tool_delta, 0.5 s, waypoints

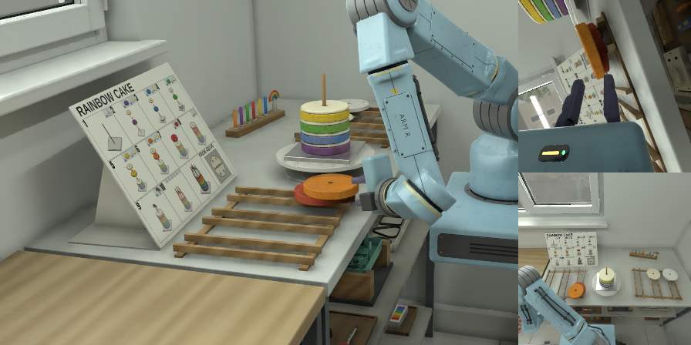R 165 519 1375, -45 32 84, 14 95 -29, 30. Base. Camera 570, -2 31 95, 100 5 0

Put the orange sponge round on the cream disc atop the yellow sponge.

R501495555503500499500 B500500500
